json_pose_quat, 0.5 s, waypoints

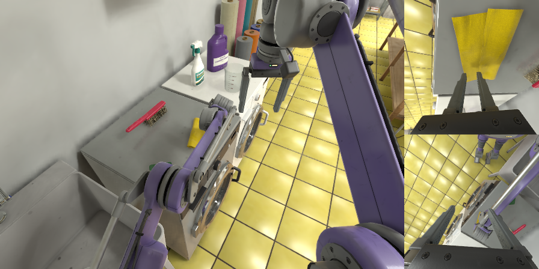R 450 -156 1268, 0 0 -100, 0 100 0, 80. L 760 -61 903, 46 11 -88, 8 98 16, 24. Camera 36 -2 1609, 68 -1 -73, -2 -100 0
{"right": {"position": [0.450, -0.156, 1.268], "rotation": [0.001, 0.000, 1.000, 0.000], "gripper": 0.080}, "left": {"position": [0.760, -0.061, 0.903], "rotation": [0.232, 0.058, 0.968, 0.071], "gripper": 0.024}}

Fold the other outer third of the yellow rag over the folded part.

{"left": {"position": [0.766, -0.063, 0.903], "rotation": [0.229, 0.041, 0.973, -0.008]}}
